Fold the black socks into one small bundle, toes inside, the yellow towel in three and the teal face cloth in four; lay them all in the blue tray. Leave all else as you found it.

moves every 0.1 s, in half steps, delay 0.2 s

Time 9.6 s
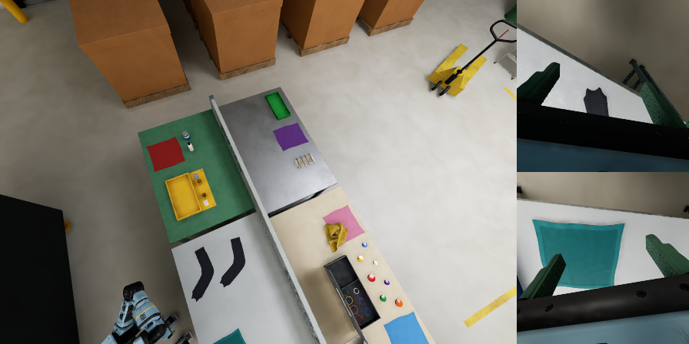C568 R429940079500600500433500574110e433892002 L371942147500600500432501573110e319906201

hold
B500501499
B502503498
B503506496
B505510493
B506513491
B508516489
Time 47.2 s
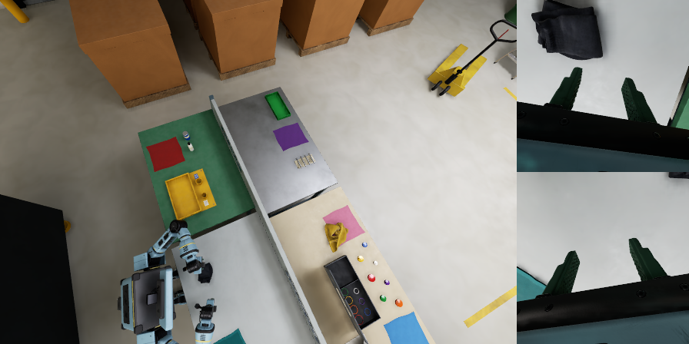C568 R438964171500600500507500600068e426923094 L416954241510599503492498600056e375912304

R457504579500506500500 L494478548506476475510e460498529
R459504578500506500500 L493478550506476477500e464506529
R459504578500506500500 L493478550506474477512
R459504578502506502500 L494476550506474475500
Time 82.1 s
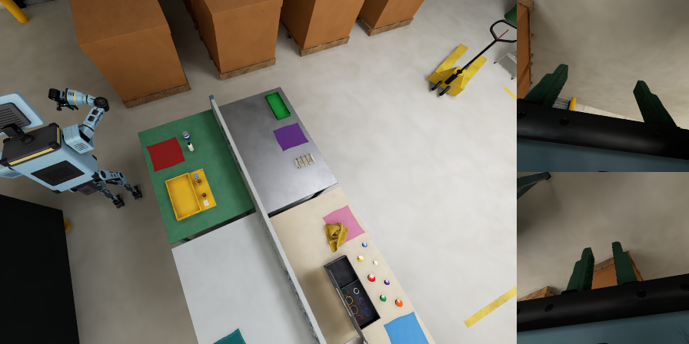C568 R120910558498599514401500487026e193885552 L018881514466586537426500433091e000865444

B507500494
B511500490
B516500486
B520500482
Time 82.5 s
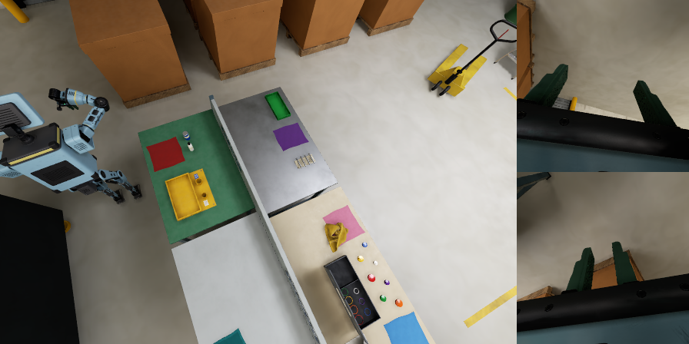C568 R121909559498599514401500488026e193885553 L018881516467586538425500434091e000865446

B525501478
B529501475
B533500471
B537499467
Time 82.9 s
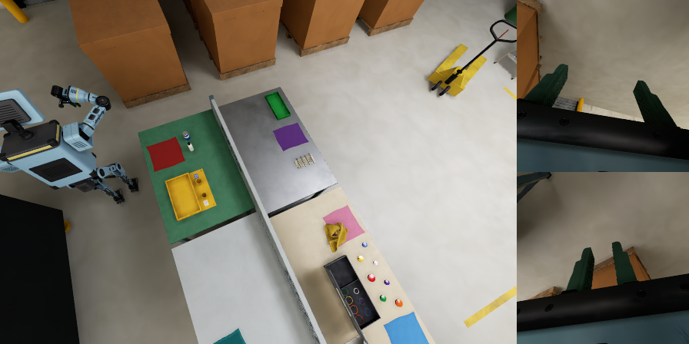C568 R124909567499599514400500494026e195885556 L019881530469586540421500439091e000865461

B541500463
B545500460
B548499457
B551499454
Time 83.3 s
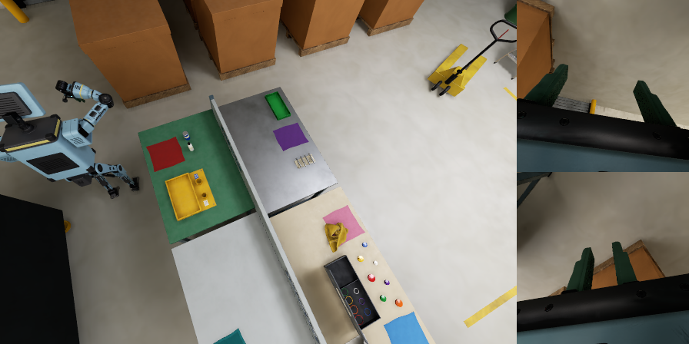C568 R130909581500599514400500505026e200885562 L022881556473586543415500447091e000865489

B555499451
B558499448
B560499445
B563498443
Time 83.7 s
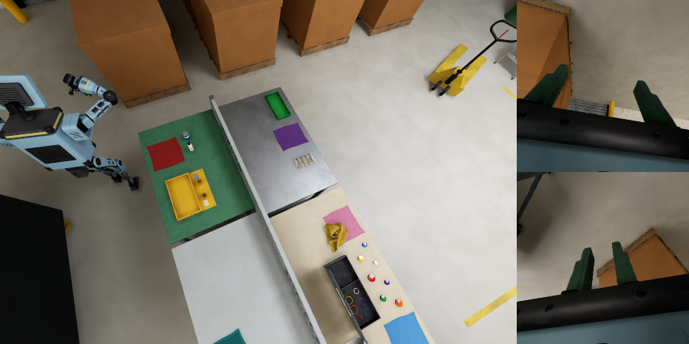C568 R141909599502599514402500519026e207885570 L030881589480586546408500460091e000865528

B566498441
B568498440
B569498438
B571498436
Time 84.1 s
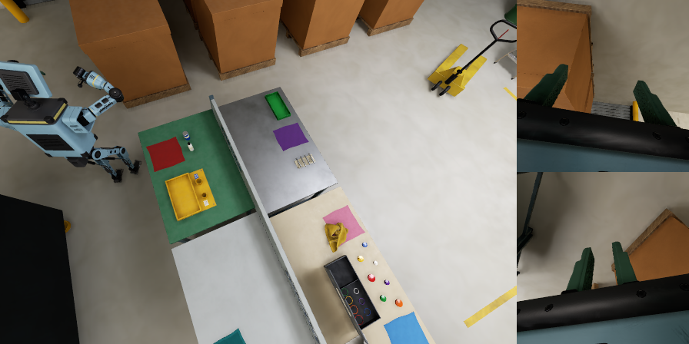C568 R157909619505599513407500536026e217885579 L046881629488586549403500477091e000865577

B572498435
B573498434
B574497434
B575497433
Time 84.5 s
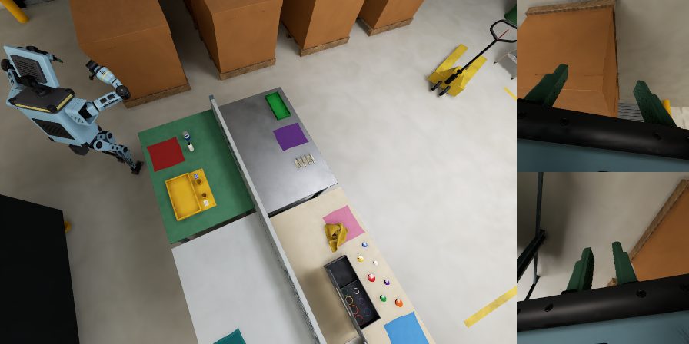C568 R179909637507599512416500554026e230885586 L072881668498586550400500496091e001865629

B575497433
B575498433
B574498433
B573498434
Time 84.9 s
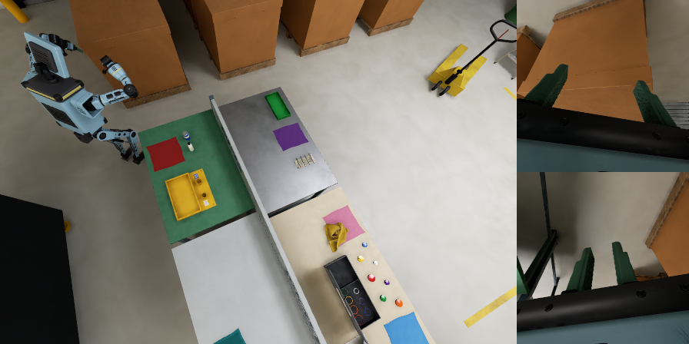C568 R203909650509599511426500568026e245885590 L103881700507587550401500514091e030865679

B573497435
B572497436
B570498437
B568498438
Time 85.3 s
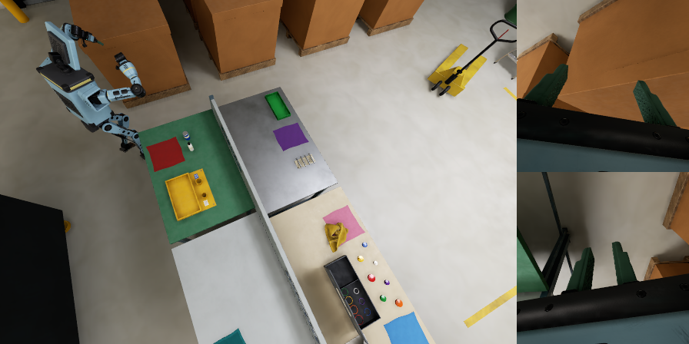C568 R231909658511599509442500581026e261885592 L143881727517586547406500534091e068865722

B566498440
B564499442
B562499445
B559499447
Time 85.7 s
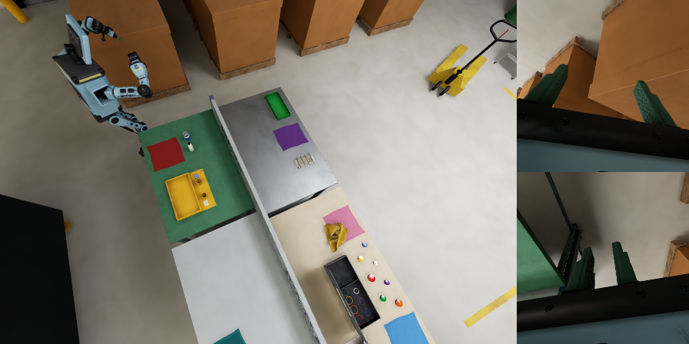C568 R262909661513599506460500592026e275885590 L191881747526587543415500553091e110865755

B556499450
B553499452
B550499455
B546500458
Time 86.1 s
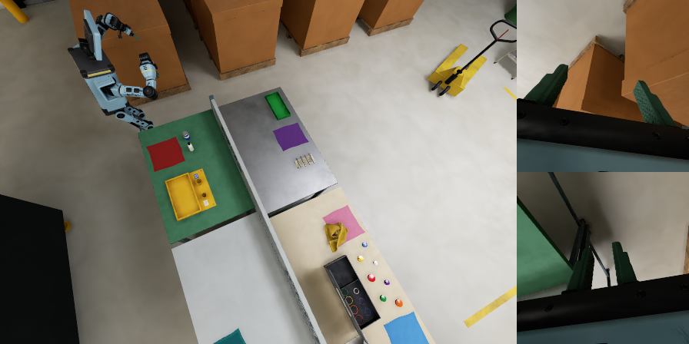C568 R283910659514599504473500596026e287885587 L224881755532587538423500564091e151865776

B543500462
B539500466
B535500469
B530500472
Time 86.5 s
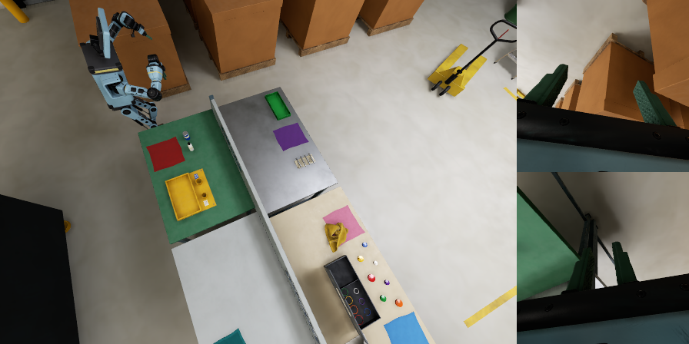C568 R303909655514599502487500599026e296885582 L259881757537587534433500574091e186865788

B526500476
B522500480
B518500484
B513500488
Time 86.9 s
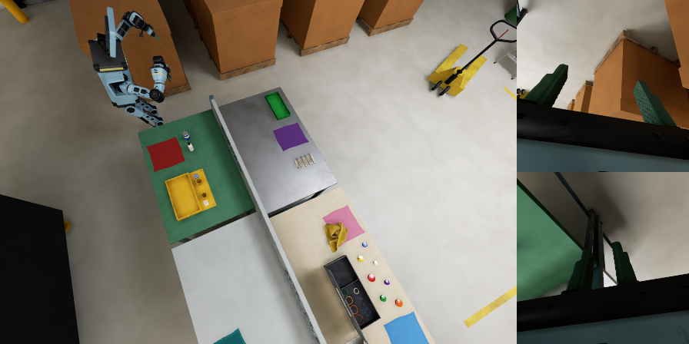C568 R313910651514599501495500600026e302885579 L277881756540587531439500579091e210865793

B509500493
B504500497
B502500499
B504501500
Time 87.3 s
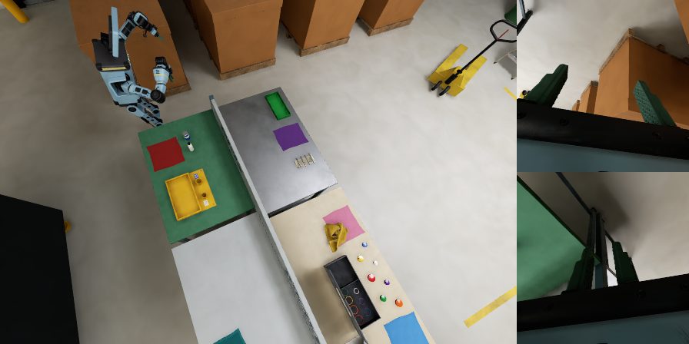C568 R319910649514599500498500600026e305885577 L286881756541587529442500581091e221865795

B508501500
B512500500
B515500500
B519500500
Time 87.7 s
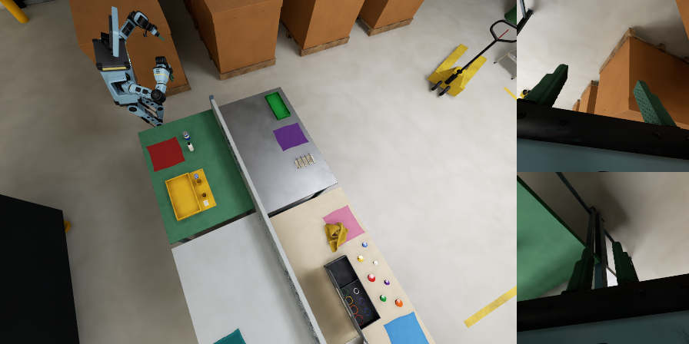C568 R320909650514599500499500600026e306885578 L288881756541586529442500581091e222865796

B523500499
B526500499
B530500500
B533500500
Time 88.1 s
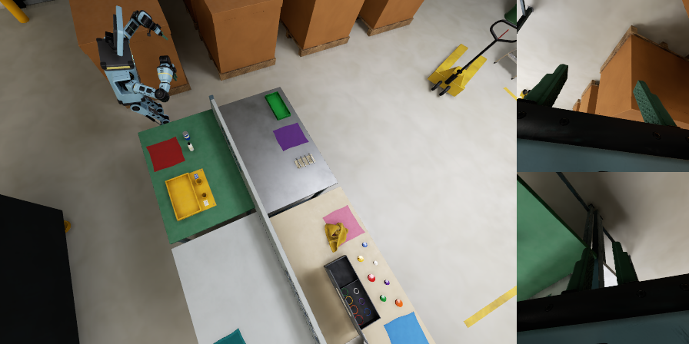C568 R328909652514599500499500600026e314885581 L296881759541586529442500582091e230865799

B536500499
B539500499
B543500500
B546500500
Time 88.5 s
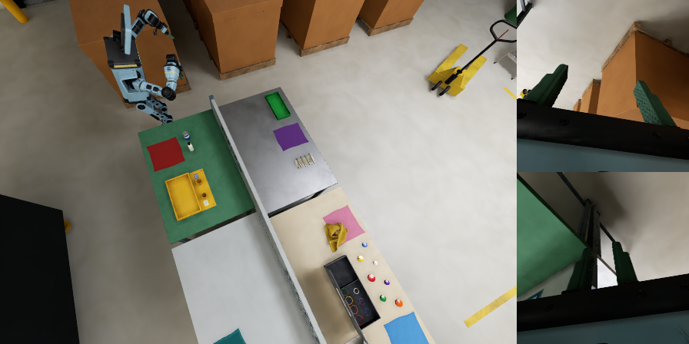C568 R342909658514599500499500600026e327885585 L310881764541586529442500582091e244865804

B548500499
B551500499
B554500499
B557500499
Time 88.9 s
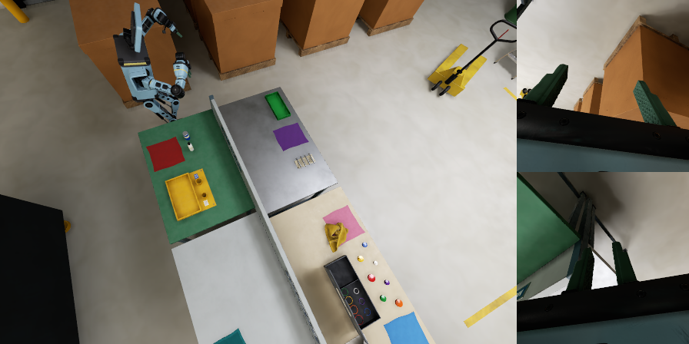C568 R362909665514599500499500600026e345885592 L330881771541586529442500582091e262865810

B559500499
B561500499
B563499499
B565499500
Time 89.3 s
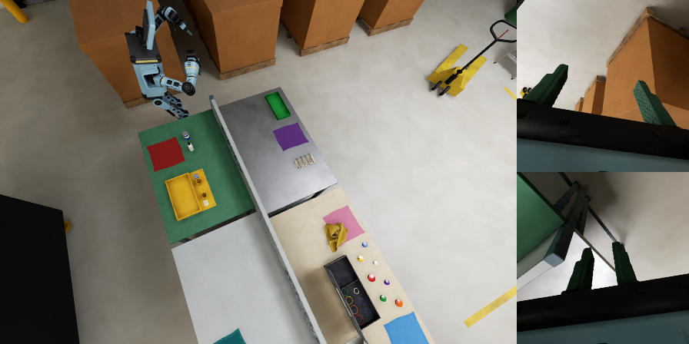C568 R385909673514599500499500600026e368885600 L354881780541586529443500582091e286865819

B567500500
B569500499
B571500499
B572500499
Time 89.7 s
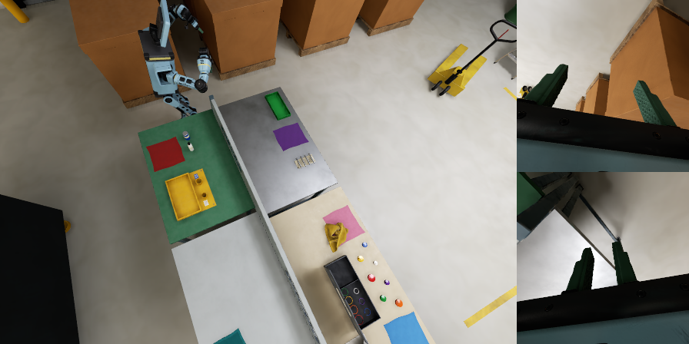C568 R409909681514599500499500600026e395885610 L377881788541586529443500582091e313865829

B572500499
B573500499
B575500499
B575500499
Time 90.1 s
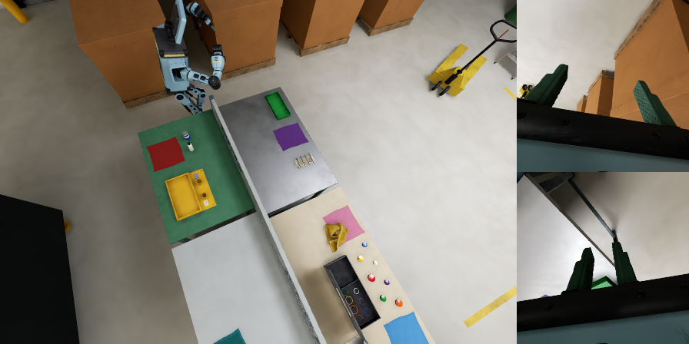C568 R442909693514599500500500600026e424885620 L411881800541586529443500582091e343865839

B575500499
B576500499
B576500499
B576500499
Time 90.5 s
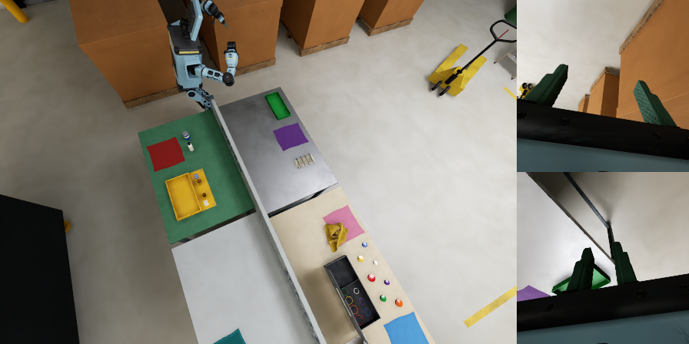C568 R473909704514599500500500600026e455885631 L443881811541586529443500582091e374865850

B575500499
B575500499
B574500499
B573500499
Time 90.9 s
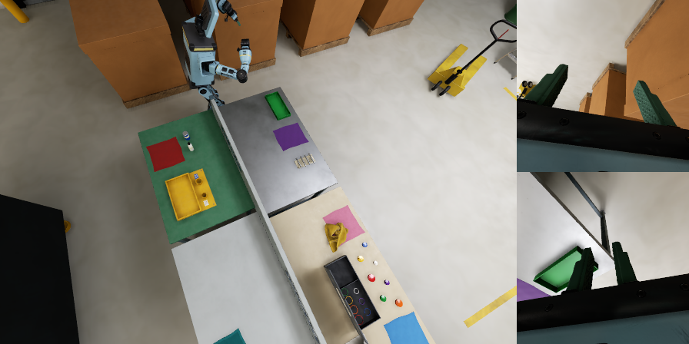C568 R501909713514599500500500600026e486885642 L470881821541586528443500583091e406865861

B572500499
B571500499
B570500499
B569499499
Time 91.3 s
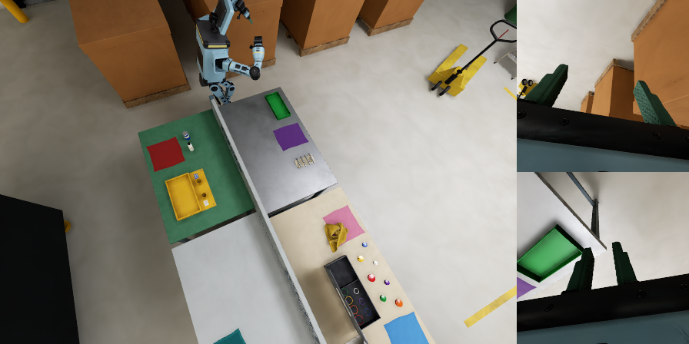C568 R535909725514599500501500600026e516885653 L505881832542586528444500583091e437865872

B567499499
B565500499
B562500499
B560500499
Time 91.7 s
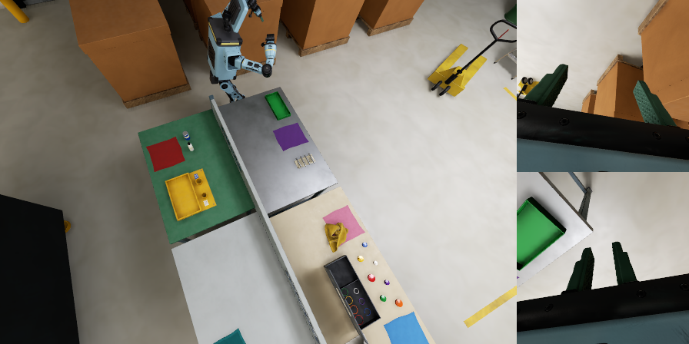C568 R563910734514599500501500600026e544885662 L534881842542586528444500583091e466865882

B558500499
B556500499
B553500499
B551500500
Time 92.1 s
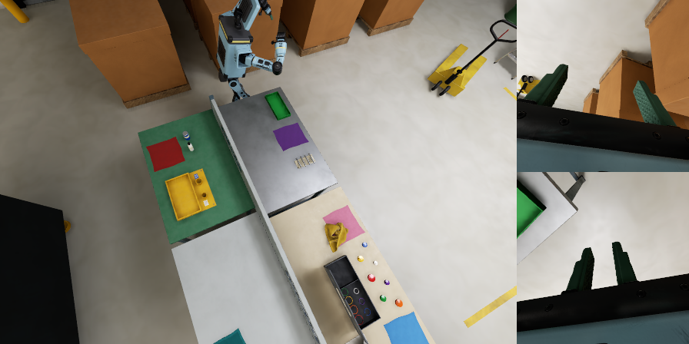C568 R588909743514599500501500600026e569885671 L558881850542586528444500583091e491865891

B548500500
B544500499
B541500499
B538500499
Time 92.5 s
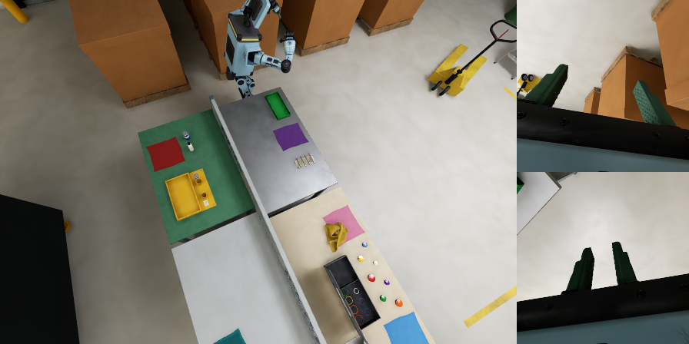C568 R609910750514599500501500600026e590885678 L579881857542586528444500583091e513865898

B535500500
B532500500
B529500500
B525500499
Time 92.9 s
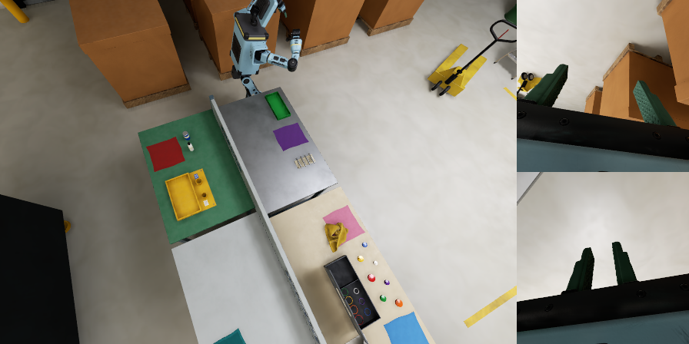C568 R622909754514599500502500600026e606885683 L593881862542586528445500583091e529865903

B521500499
B517500500
B514500500
B511500500
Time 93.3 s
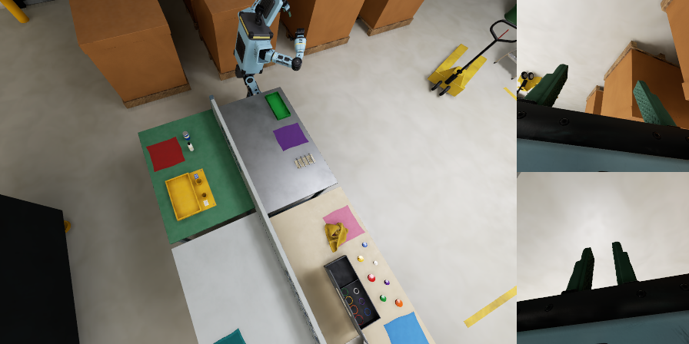C568 R634910758514599500502500600026e617885686 L605881866542587528445500583091e540865907

B507500500
hold
hold
hold
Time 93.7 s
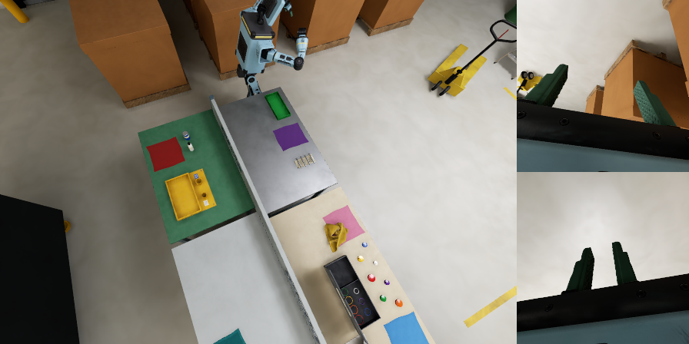C568 R638910759514599500502500600026e621885688 L609881867542587528445500583091e545865908

hold
hold
hold
B502501498
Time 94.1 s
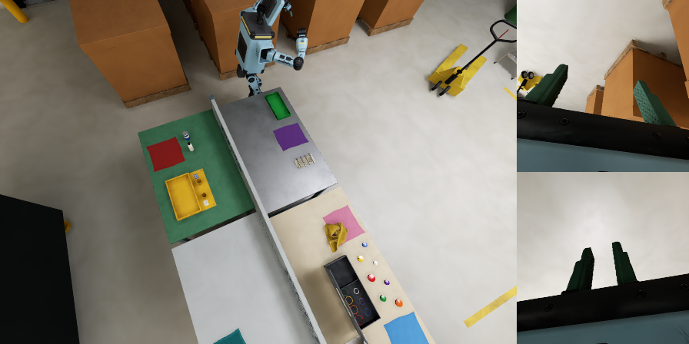C568 R637909759514599500502500600026e621885688 L608881867542586528445500583091e545865908

B506502494
B511503490
B516504485
B521505480
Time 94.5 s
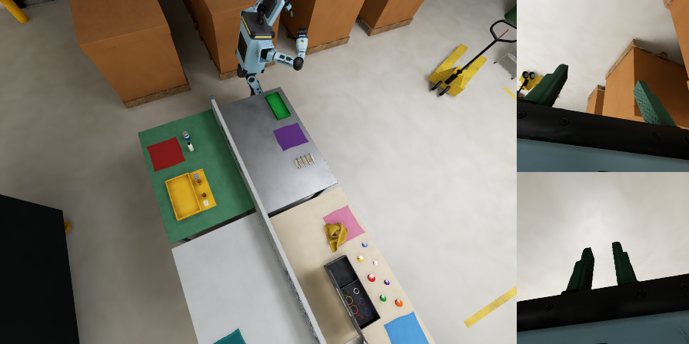C568 R638909758514599500503500600026e621885688 L610881867542586527446500584091e546865909

B526506475
B531507471
B536508466
B540509462
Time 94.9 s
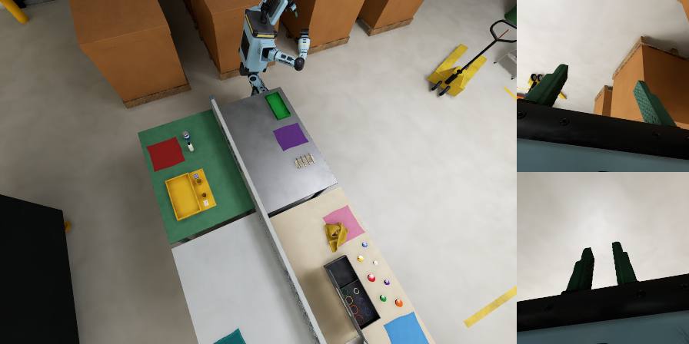C568 R645909756514599499510500600026e624885687 L625881866544586525451500587091e562865912

B544510459
B548511455
B551512451
B555512448
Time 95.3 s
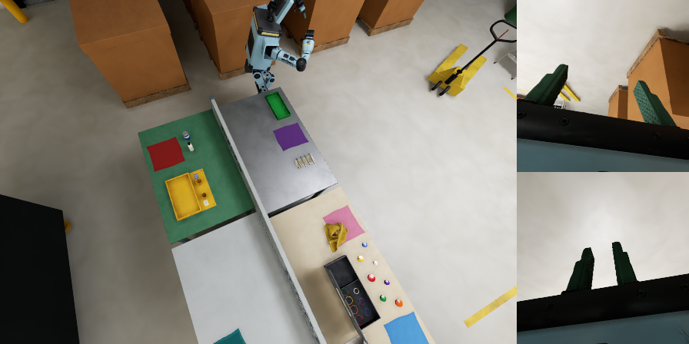C568 R658909751514599497521500598026e628885684 L651881862547586519462500592091e592865915

B558513445
B561513442
B564513440
B567514438
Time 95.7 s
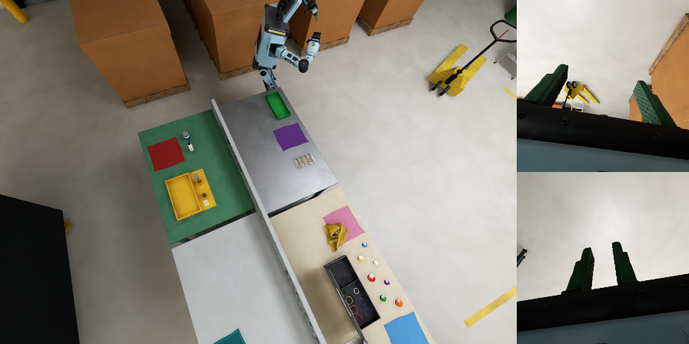C568 R674909741513599495537500593026e634885681 L685881852549586511477500597091e634865914

B568514436
B570514434
B571514433
B572515432
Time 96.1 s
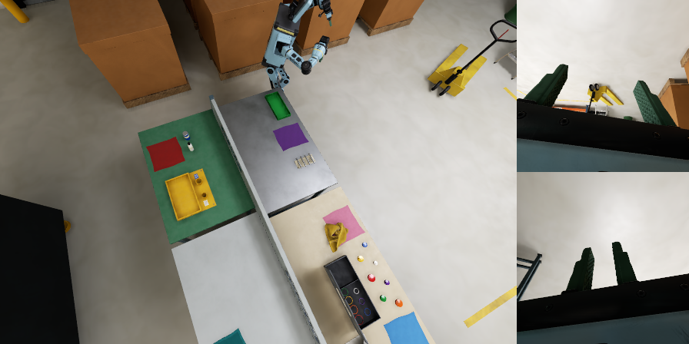C568 R691909726512599493554500584026e639885675 L723881833550586502496500600091e684865904

B572515432
B572515432
B572514432
B572514432
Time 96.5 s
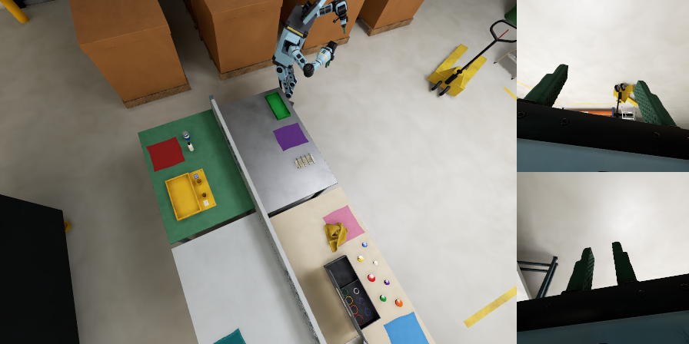C568 R705909707510599490570500571026e644885667 L759881805549587491517500599091e735865882

B571514433
B570514434
B568514436
B566514438
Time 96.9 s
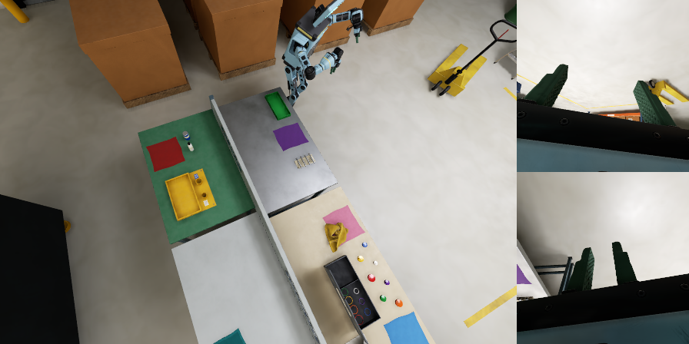C568 R715909685508599488583500555026e647885659 L787881770547587481537500593091e780865850

B564514440
B561513442
B558513445
B555512448
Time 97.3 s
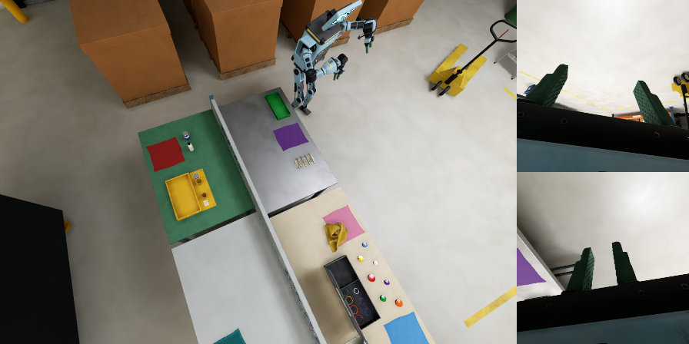C568 R720909664506599487592500539026e649885651 L807881734542587473554500584091e816865813

B552511452
B548511455
B543510459
B539509462
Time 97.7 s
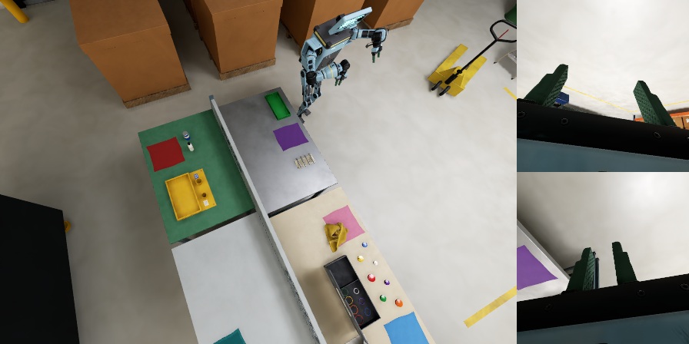C568 R721909645504599486597500524026e649885644 L818881701538587467566500575091e840865778

B535508467
B531507471
B526506475
B521506480
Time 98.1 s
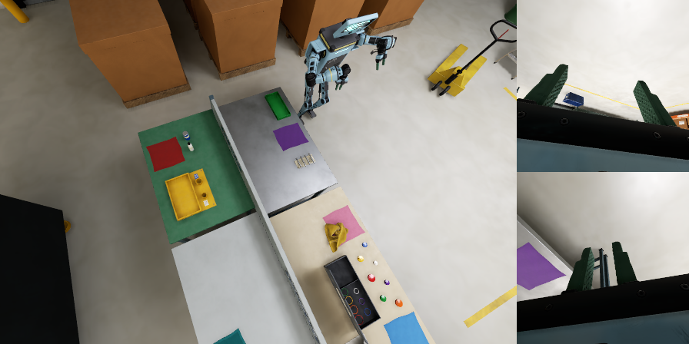C568 R720909634502599486599500514026e648885639 L822881680534587463573500568091e853865749

B516505485
B511503490
B506501494
hold
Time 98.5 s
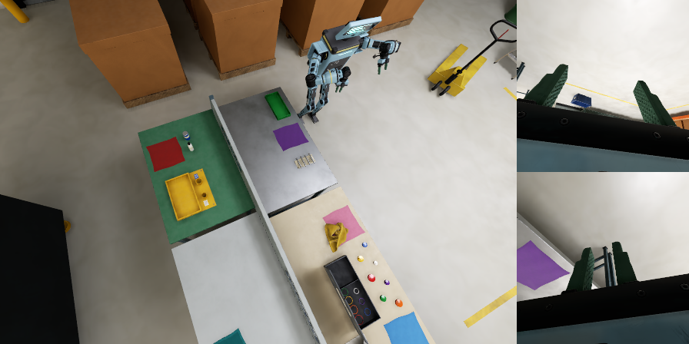C568 R720910626501599486600500507026e647885636 L824881665531587461578500563091e859865733

B503500500
B507500501
B513500500
B518500500
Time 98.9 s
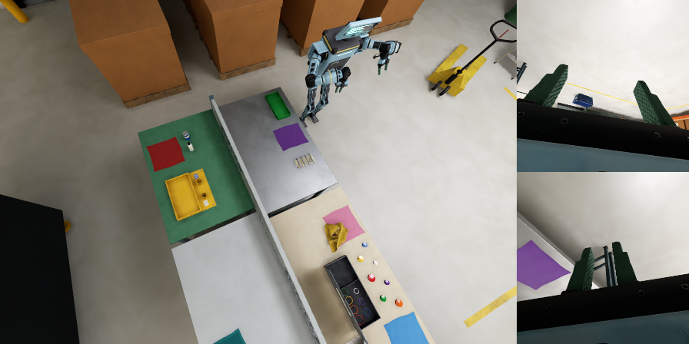C568 R719909625501599486600500507026e647885635 L824881663531586461578500562091e860865730

B522500500
B525500500
B529500500
B533500500
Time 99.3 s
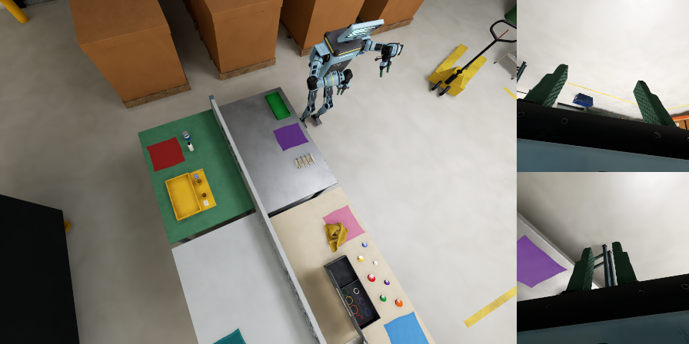C568 R723910617501599486600500507026e650885629 L827881655531586461578500562091e863865724

B537500500
B541500500
B545500500
B548500500
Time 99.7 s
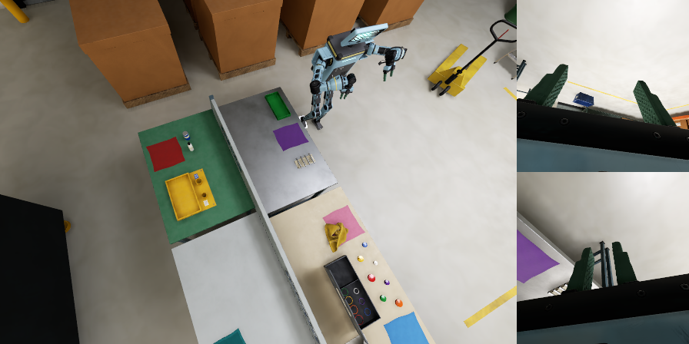C568 R729909604501599486600500507026e656885616 L833881642531586461578500562091e869865711

B551500501
B554500501
B558500500
B560500500
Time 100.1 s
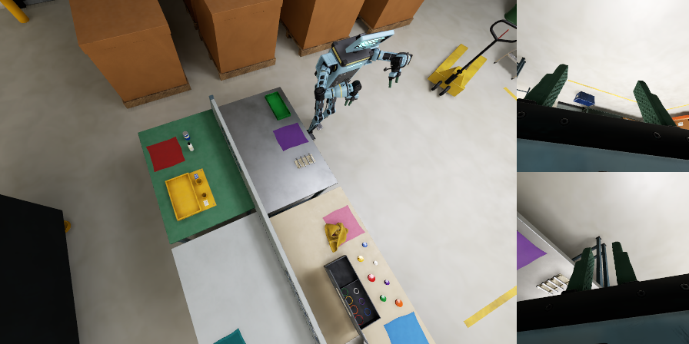C568 R737909584501599486600500507026e664885596 L842881622531586461578500562091e877865692

B563500500
B565500500
B567500500
B569500501
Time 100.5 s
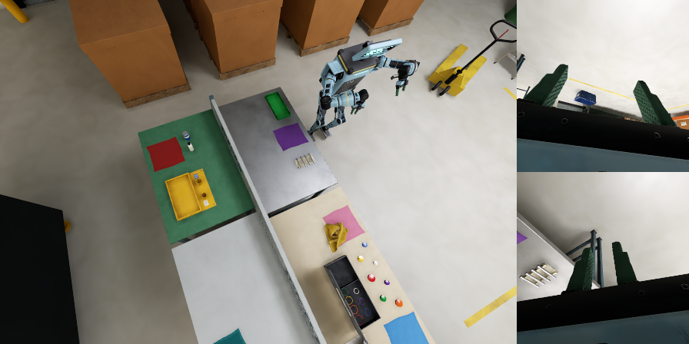C568 R748909559501599486600500507026e675885572 L853881598531586461578500562091e888865668

B571500501
B572500500
B573500500
B574501500
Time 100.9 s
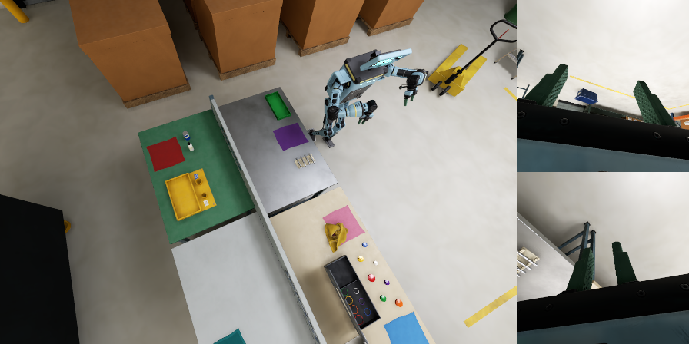C568 R761909531501599486600500507026e687885545 L866881570531586461578500563091e900865641

B574501501
B575500501
B575500500
B575500500
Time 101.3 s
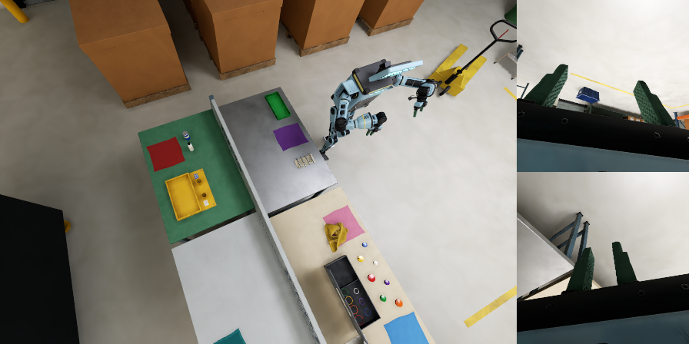C568 R775909502501599486600500507026e701885515 L879881540531586461578500563091e913865611

B575500500
B574500501
B573500501
B572500500
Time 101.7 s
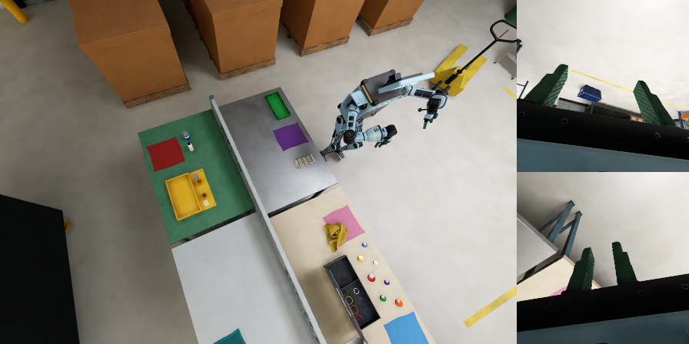C568 R788909471501599486600500507026e714885485 L892881510532586461578500563091e927865581

B570500500
B569500500
B567500501
B565500500
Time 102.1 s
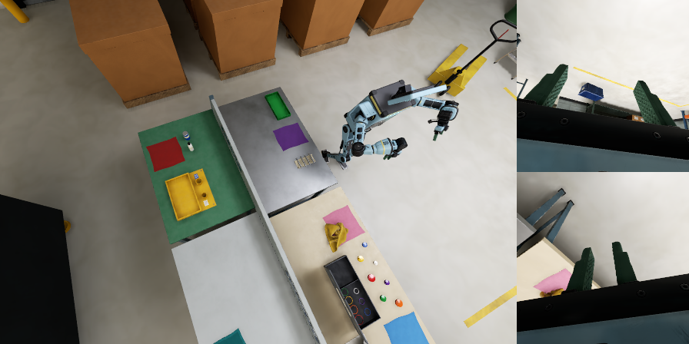C568 R801910443501599486600500507026e727885456 L905881481532586461578500563091e939865552

B562500500
B560500500
B557500501
B555500501
